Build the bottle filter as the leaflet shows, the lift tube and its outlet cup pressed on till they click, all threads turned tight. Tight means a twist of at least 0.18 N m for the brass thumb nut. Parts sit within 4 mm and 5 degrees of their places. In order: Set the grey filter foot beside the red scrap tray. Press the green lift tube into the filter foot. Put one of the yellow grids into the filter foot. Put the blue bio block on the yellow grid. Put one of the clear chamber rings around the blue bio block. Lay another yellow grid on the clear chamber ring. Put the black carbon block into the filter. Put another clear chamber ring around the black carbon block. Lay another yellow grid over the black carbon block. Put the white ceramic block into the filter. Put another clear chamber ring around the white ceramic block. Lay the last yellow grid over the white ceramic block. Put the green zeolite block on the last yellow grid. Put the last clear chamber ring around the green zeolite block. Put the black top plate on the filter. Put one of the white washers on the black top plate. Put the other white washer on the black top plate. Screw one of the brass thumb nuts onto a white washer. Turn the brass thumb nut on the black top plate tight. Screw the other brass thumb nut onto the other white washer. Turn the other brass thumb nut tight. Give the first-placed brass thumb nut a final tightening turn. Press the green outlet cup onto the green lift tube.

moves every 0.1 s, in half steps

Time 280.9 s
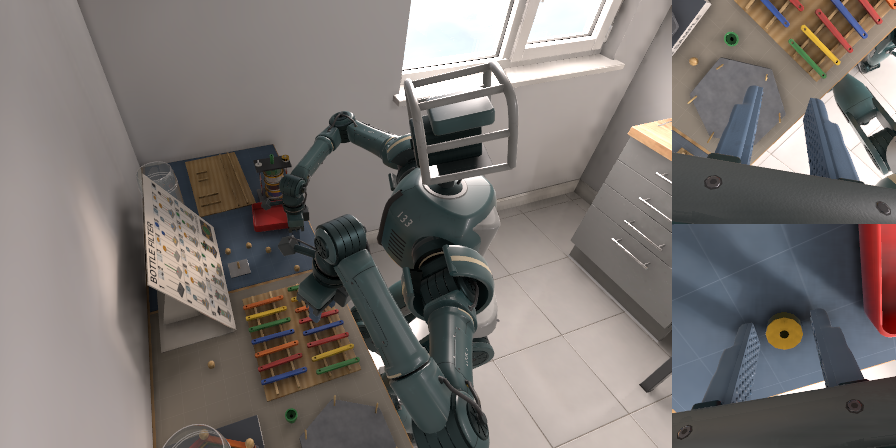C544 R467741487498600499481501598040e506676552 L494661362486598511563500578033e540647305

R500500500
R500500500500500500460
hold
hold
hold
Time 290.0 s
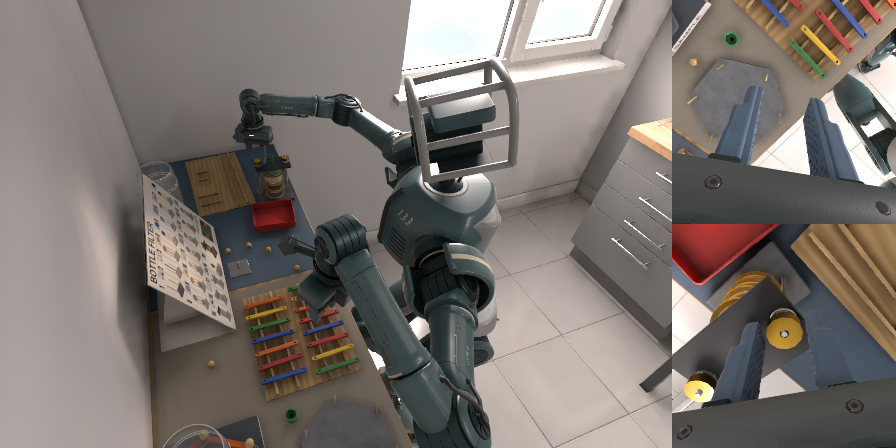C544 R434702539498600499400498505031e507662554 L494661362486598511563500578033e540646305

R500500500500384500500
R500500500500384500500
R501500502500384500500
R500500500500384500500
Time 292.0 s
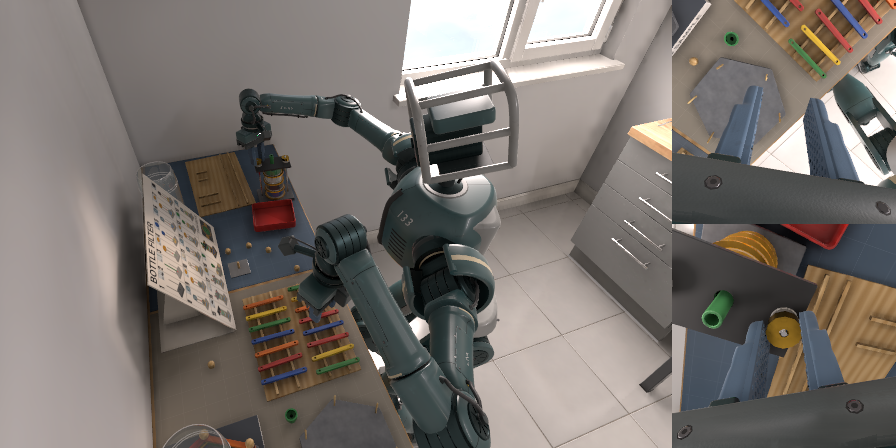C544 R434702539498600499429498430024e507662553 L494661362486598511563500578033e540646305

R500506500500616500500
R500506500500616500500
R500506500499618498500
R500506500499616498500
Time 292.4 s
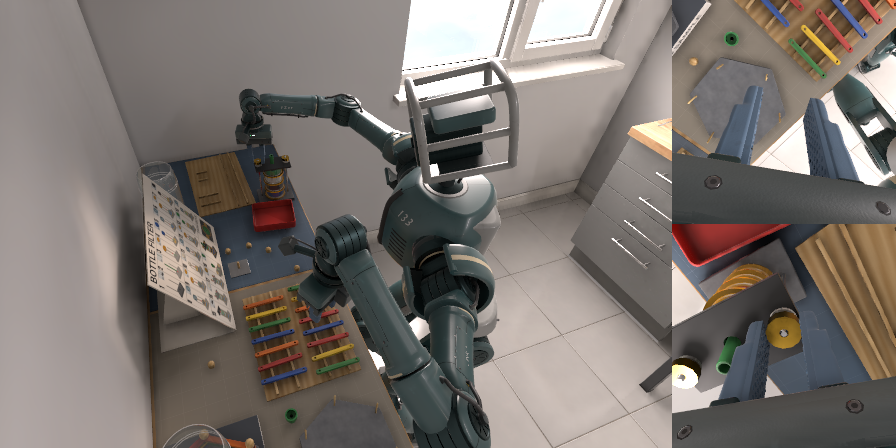C544 R434702539498600499400498506024e507662554 L494661362486598511563500578033e540646305

R500506500499616498500
R500506500499614498500
R500506500499614498500e500496500
R500506500499616498500
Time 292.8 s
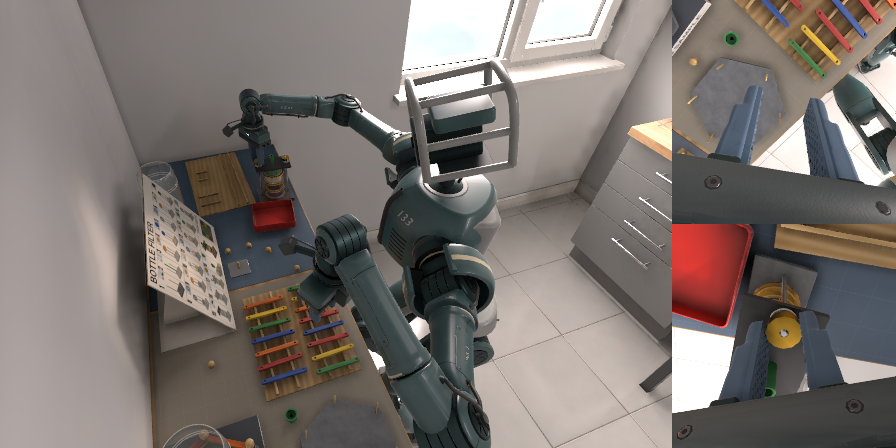C544 R433702539498600499436499577024e507662554 L494661362486598511563500578033e540646305

R500506500499616498500
R500506500499616498500
R500506500499616498500
R500506500499616498500
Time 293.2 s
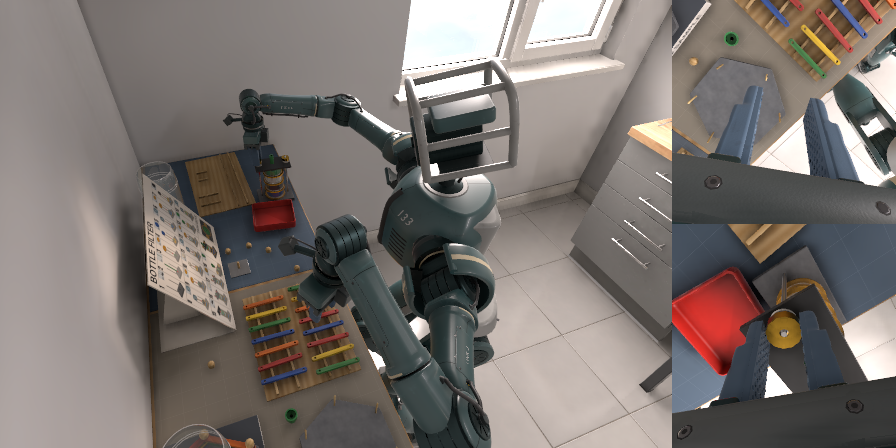C544 R433702539498600499514501599024e507662554 L494661362486598511563500578033e540646305

R500506500499616498500
R500506500499616498500
R500506500497616499500e503496501
R500506500498616501500
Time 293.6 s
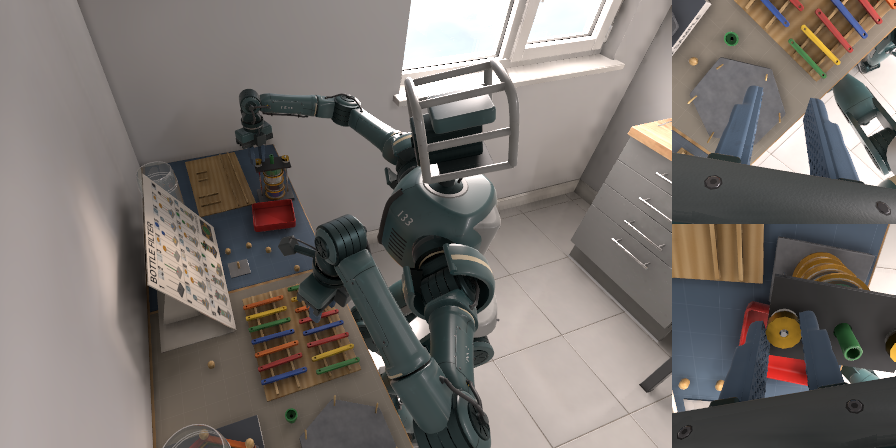C544 R433702539498600499583502556024e507661553 L494662362486598511563500578033e540646305

R500506500500614500500
R500506500499616498500
R500506500499616498500
R500506500499614498500
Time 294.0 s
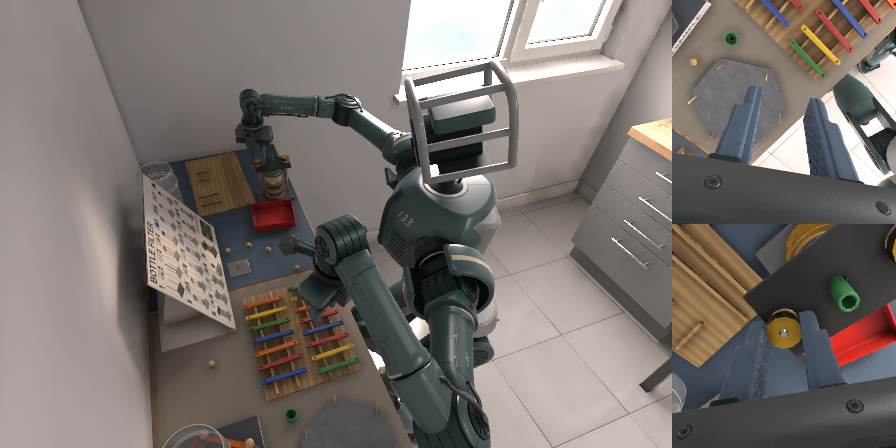C544 R434702539498600499597502477024e507662554 L494661362486598511563500578033e540647305

R500506500499616498500
R500506500499616498500
R500506500499608498500
R500506500499568498500
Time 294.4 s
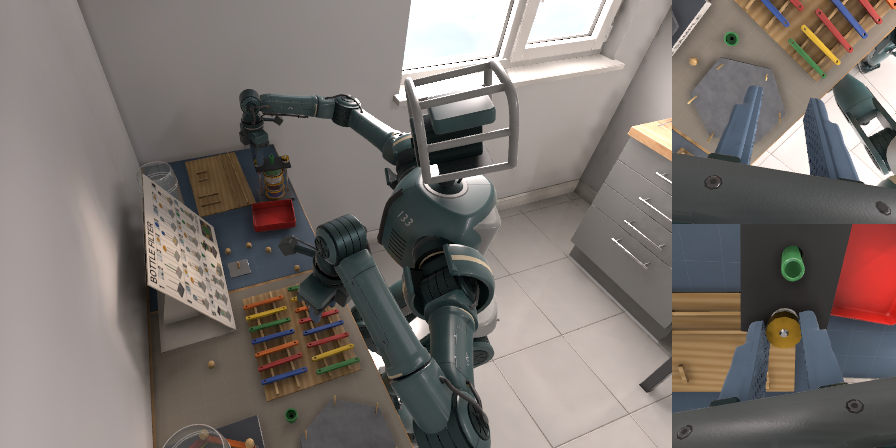C544 R434702539498600499553501415024e507662554 L494661362486598511563500578033e540647305

R500506500499526498500
hold
hold
R500506500500500500510
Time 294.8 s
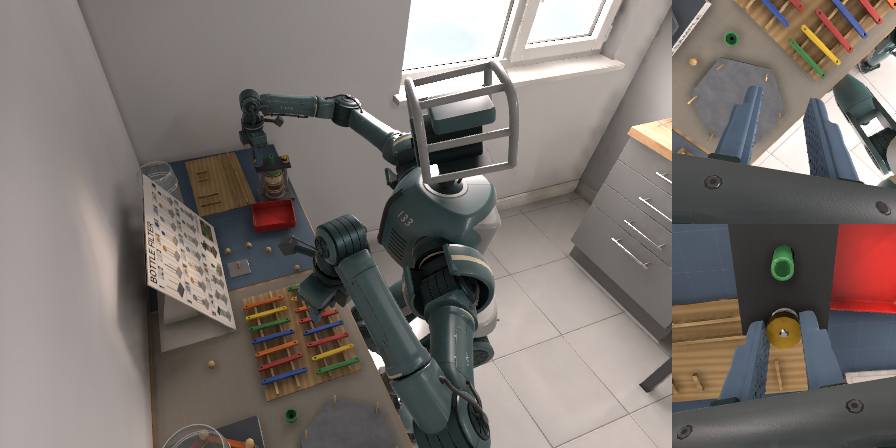C544 R434702539498600499548501412024e507662554 L494661362486598511563500578033e540647305

R500506500500500500507
hold
hold
R500498500498492501500
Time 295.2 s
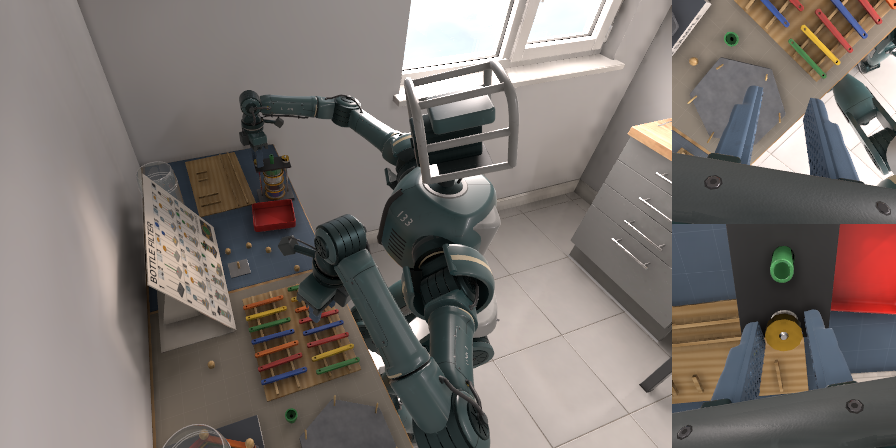C544 R434703539498600499549501413031e507662554 L494661362486598511563500578033e540647305

R500498500498454501500e503492501
R500498500500412500500
R499496498500388500500
R499498498500386500500
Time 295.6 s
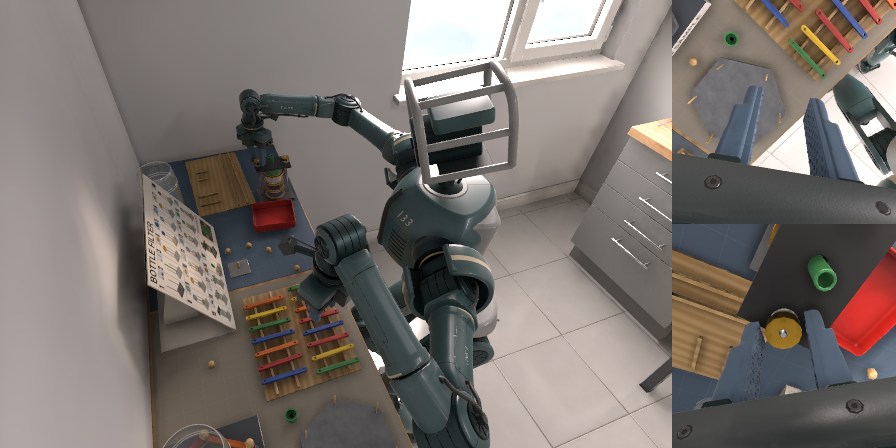C544 R434702539498600499591501458031e507661554 L494661362486598511563500578033e540647305

R500498500501384502500
R501498502501384502500
R500500500500384500500
R500502500500384500500
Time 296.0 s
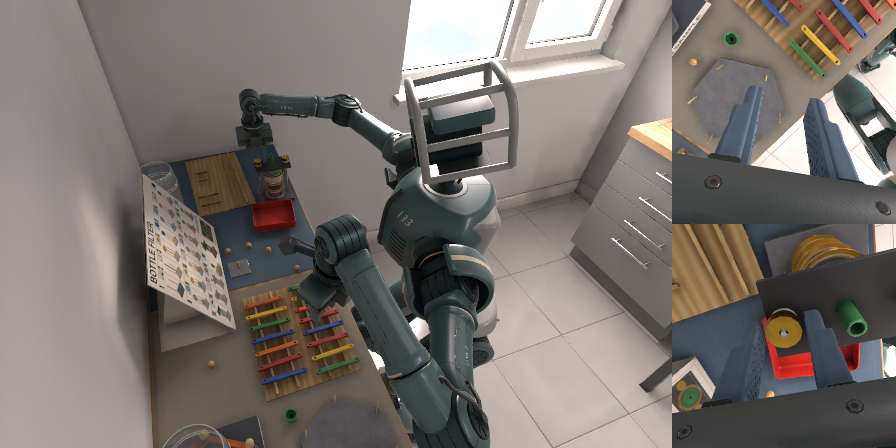C544 R433702539498600499592502538031e507662553 L494661362486598511563500578033e540647305

R500500500501386502500
R500500500501386502500
R500500500501386502500e503494501
R500500500500384500500
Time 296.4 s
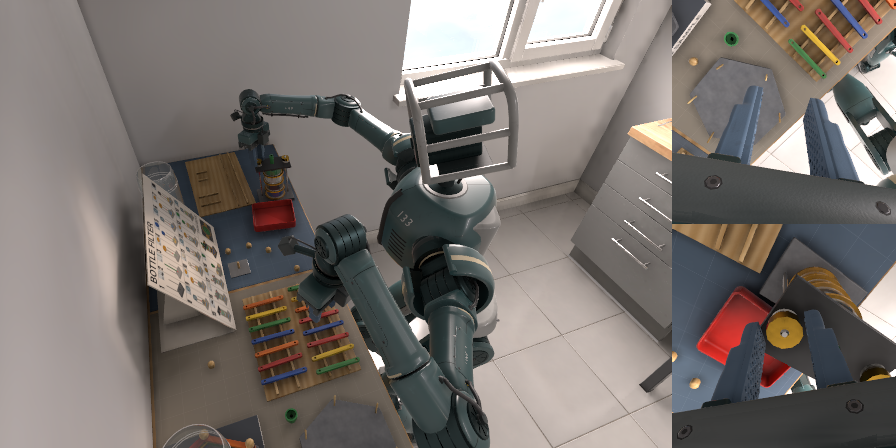C544 R434702539498600499535502594031e507662554 L494661362486598511563500578033e540647305

R500498500500384500500
R500500500501384502500
R500500500501384502500
R500500500500384500500
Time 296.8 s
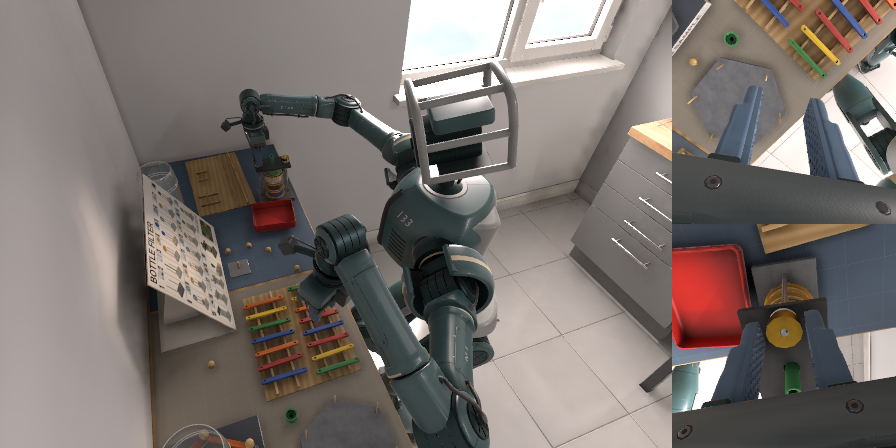C544 R434702539498600499454500589031e507662554 L494661362486598511563500578033e540647305

R500500500500384500500
R500502500500386500500
R500500500500386500500
R500500500500386500500e500494500
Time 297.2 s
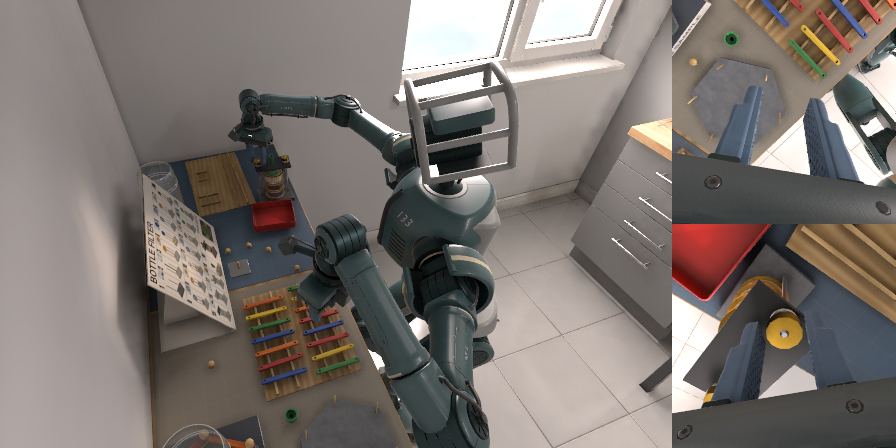C544 R434702539498600499403499526031e507662553 L494661362486598511563500578033e540647305

R500500500501386502500
R500500500501384502500
R500502500500384500500
R500500500500384500500
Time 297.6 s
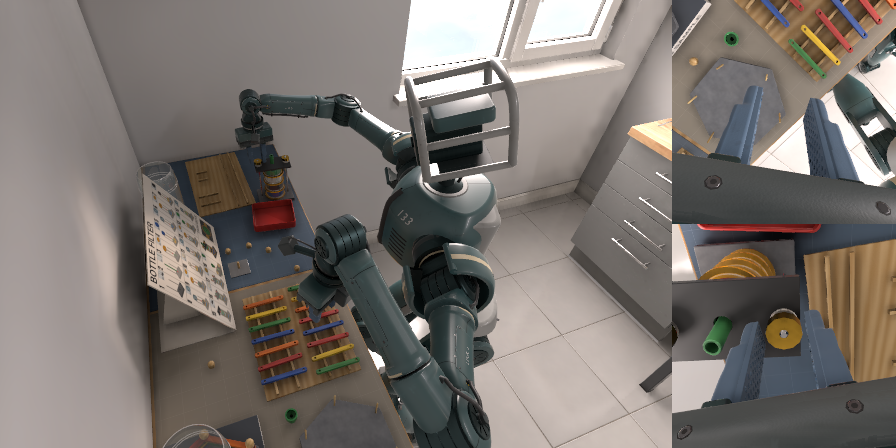C544 R434702539498600499416498447031e507662554 L494661362486598511563500578033e540646305

R500500500500384500500
R500498500500384500500
R500500500500386500500
R500500500500392500500
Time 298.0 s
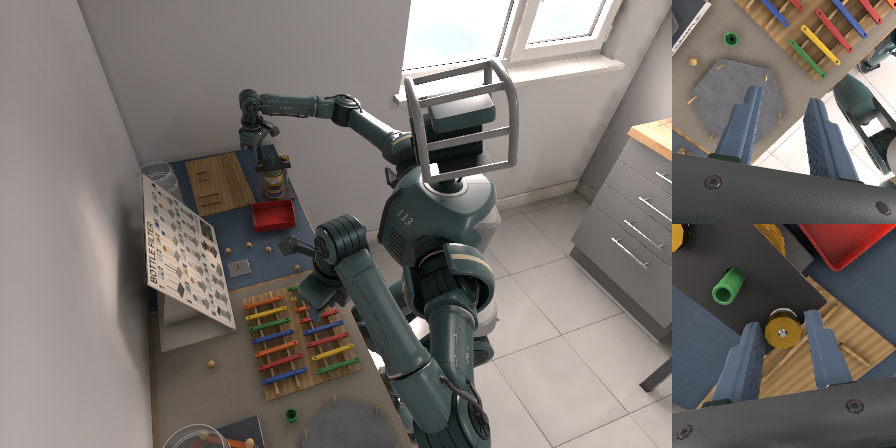C544 R434702539498600499482499402031e507662553 L494661362486598511563500578033e540646305

R501500502500430500500
hold
hold
R500500500500500500469
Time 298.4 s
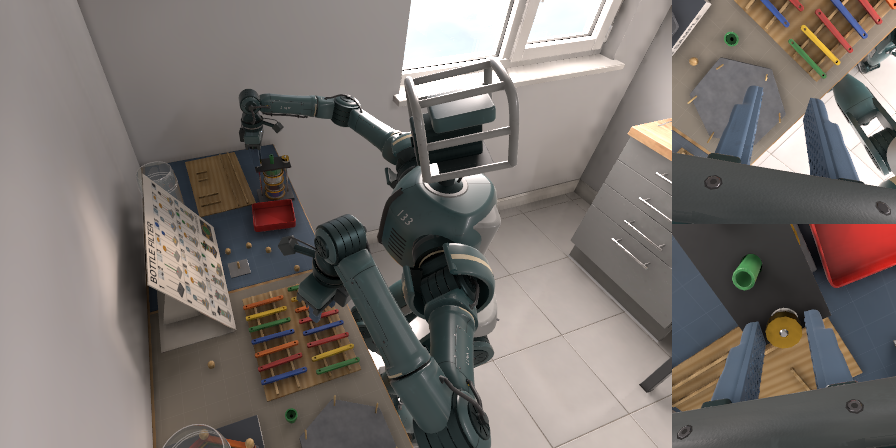C544 R434702539498600499503499400031e507662553 L494661362486598511563500578033e540646305

hold
hold
hold
R500500500500508500500
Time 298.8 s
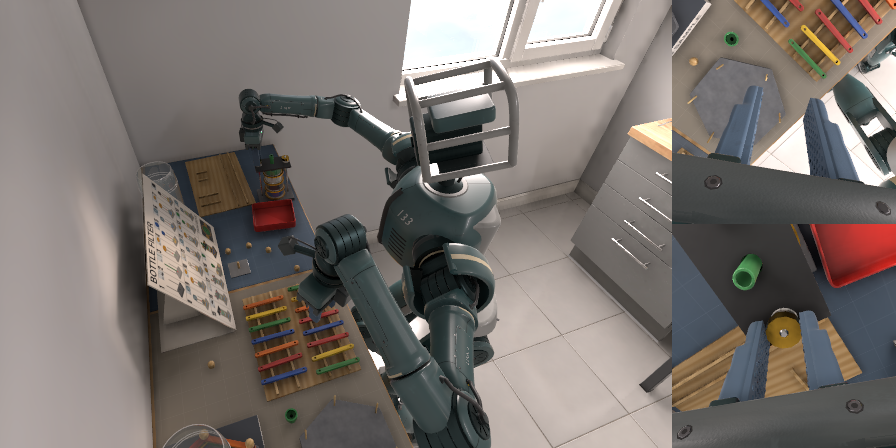C544 R434702539498600499503499400025e507662553 L494661362486598511563500578033e540646305

R500502500500546500500
R500502500500588500500e503494501
R500504500500612500500
R500504500500616500500
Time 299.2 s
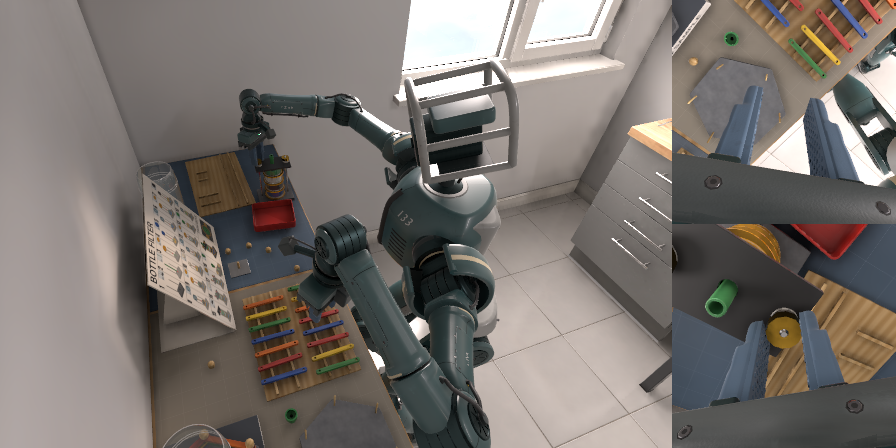C544 R434702539498600499444498417024e507661554 L494661362486598511563500578033e540646305

R500504500500614500500
R500506500499614498500
R500506500499616498500
R500506500499616498500
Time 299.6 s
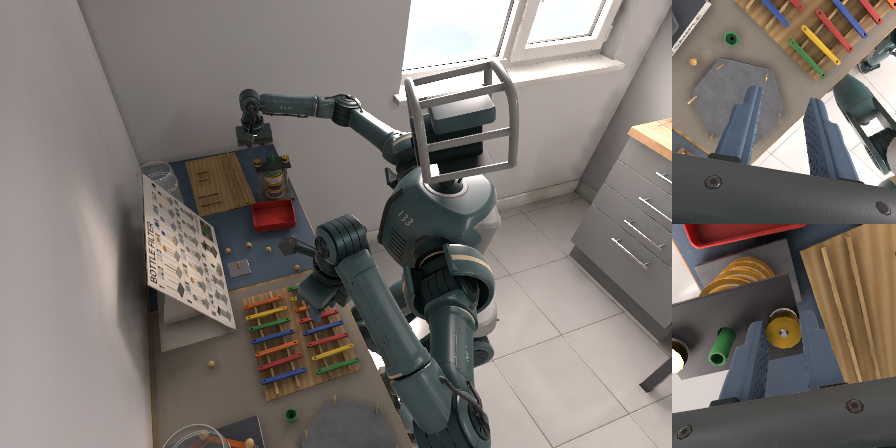C544 R434702539498600499401498485024e507662554 L494661362486598511563500578033e540646305

R500506500500616500500
R500506500499616498500e500496500
R500506500499614498500
R500506500499614498500
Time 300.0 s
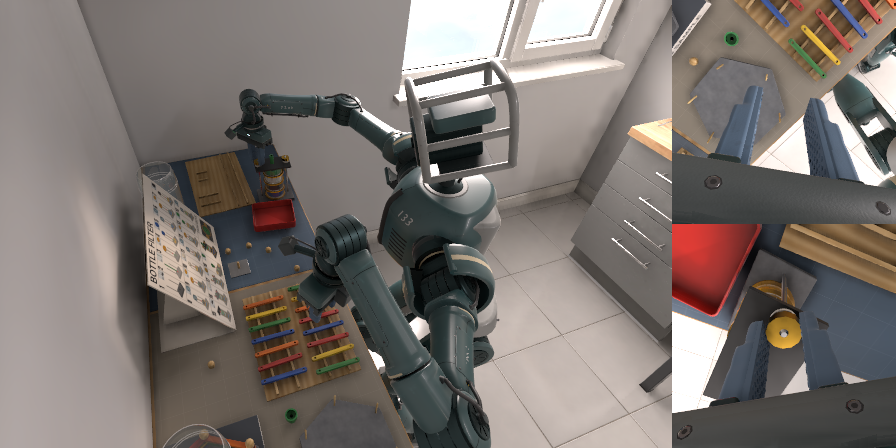C544 R433702539498600499422499563024e507661554 L494661362486598511563500578033e540646305

R500506500499614498500
R500506500499616498500
R500506500499616498500
R500506500499616498500
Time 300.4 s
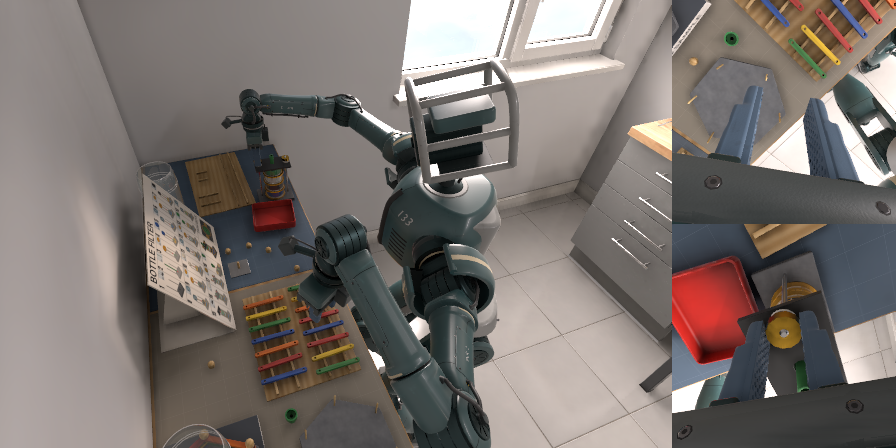C544 R433702539498600499494501600024e507662554 L494661362486598511563500578033e540646305

R500506500499616498500
R500506500499614498500
R500506500499616498500e497496499
R500506500499616498500
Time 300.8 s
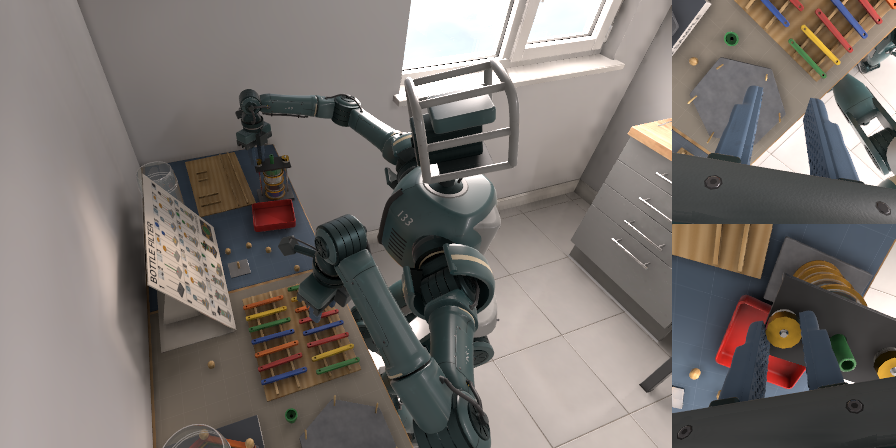C544 R433702539498600499570502571024e507662554 L494661362486598511563500578033e540646305

R500506500500616500500
R500506500500614500500
R500506500499616498500
R500506500499614498500
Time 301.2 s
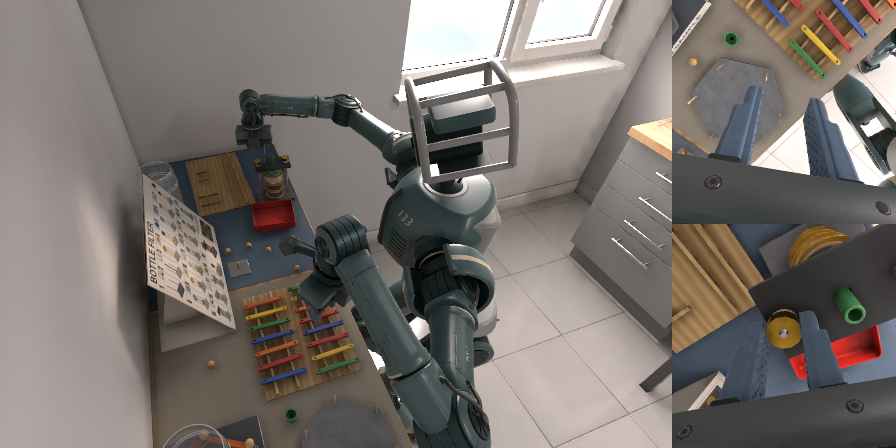C544 R434702539498600499600502497024e507662554 L494661362486598511563500578033e540646305

R500506500499614498500
R500506500499616498500
R500506500499616498500e504494500
R500506500499608498500
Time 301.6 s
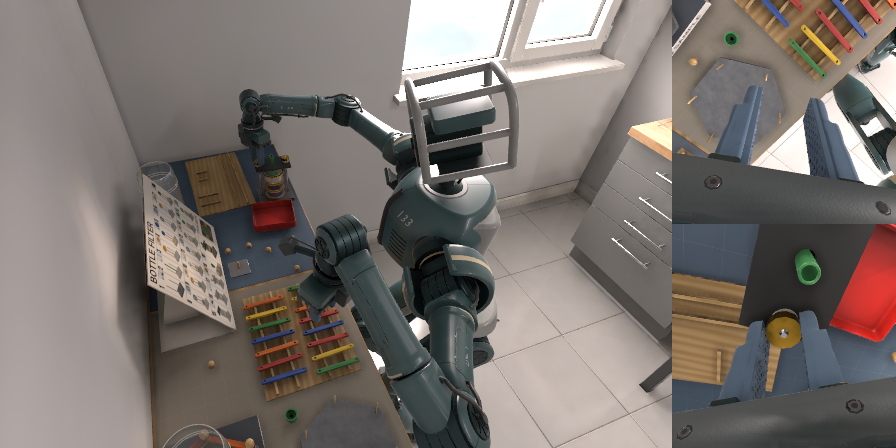C544 R434702539498600499566501425024e507661554 L494662362486598511563500578033e540647305

R500506500499570498500
hold
R500506500500504500500
hold
hold
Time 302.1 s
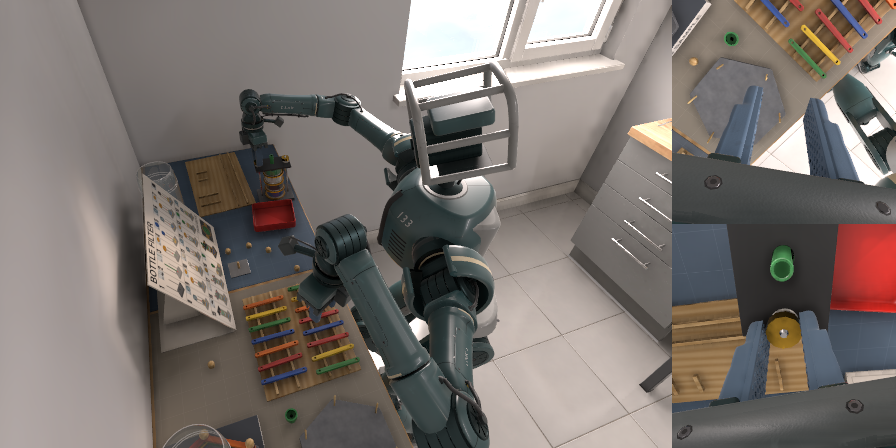C544 R434702539498600499548500412024e507661554 L494661362486598511563500578033e540647305

R500506500500500500510
R500506500500500500507
hold
R500498500500498500500
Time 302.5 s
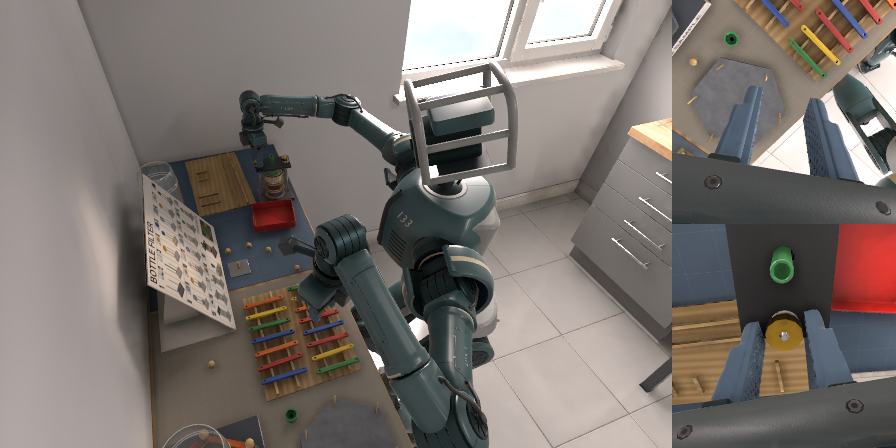C544 R434703539498600499548500412031e507661554 L494661362486598511563500578033e540647305

R499498498500490500500
R499498498500454500500
R500498500500412500500
R500498500500388500500
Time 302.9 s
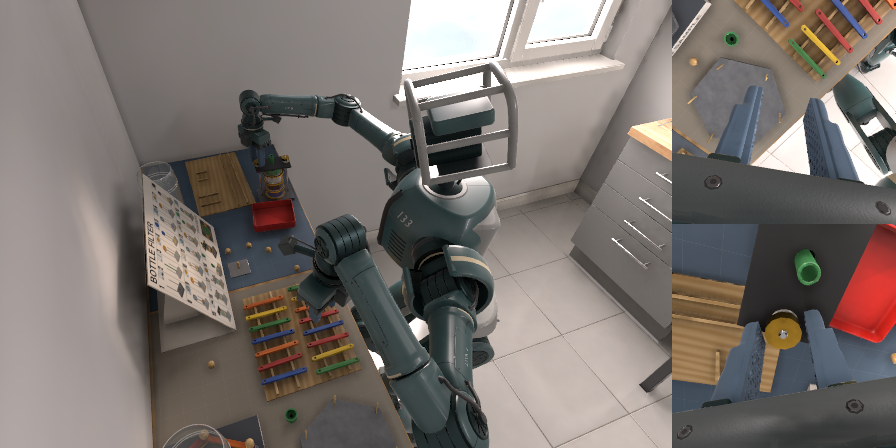C544 R434702539498600499580501440031e507661554 L494661362486598511563500578033e540647305

R500498500500386500500
R500498500500386500500
R500498500501384502500
R500500500501384502500
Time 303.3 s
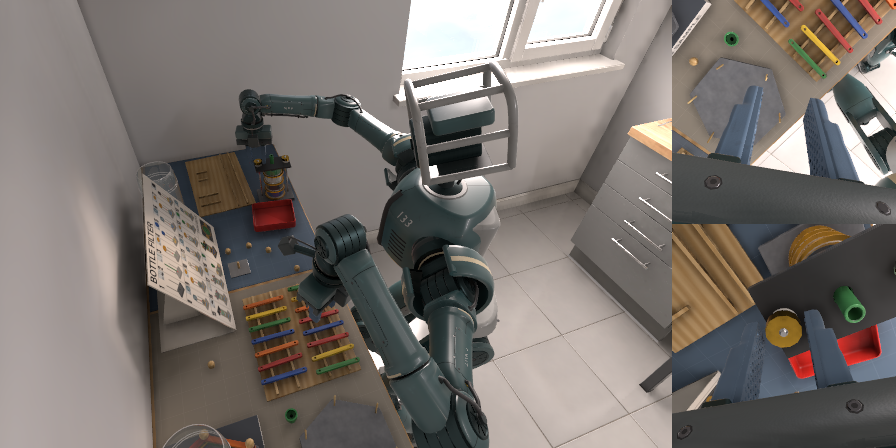C544 R434702539498600499598502517031e507662553 L494661362486598511563500578033e540647305

R500500500500384500500
R500500500500384500500
R500500500500386500500e503494501
R501500502500384500500
